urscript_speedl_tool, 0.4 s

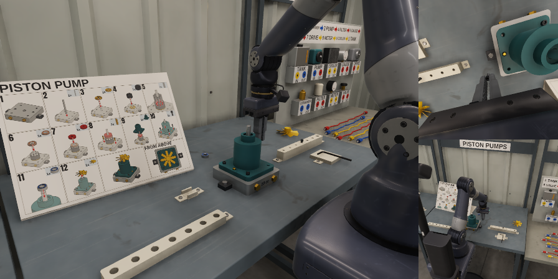R 152 263 748, 1 100 0, -73 0 -69, 8. Base. Camera 352, 0 34 94, 100 -1 0

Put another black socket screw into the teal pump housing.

speedl(in_tool([-0.019, 0.118, 0.014, 0.00, 0.00, 0.00]), a=5)
rq_move(255)
set_base([0.000, 0.000, 0.000])
